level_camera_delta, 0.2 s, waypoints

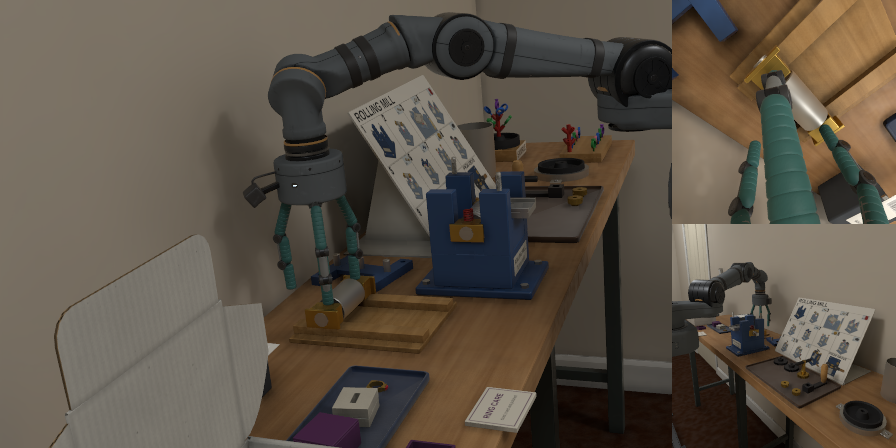R -71 453 1232, 0 100 0, 91 0 -41, 98. Base. Camera 511, -3 28 96, 99 12 0

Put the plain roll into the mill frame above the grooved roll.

R500500500500500500460
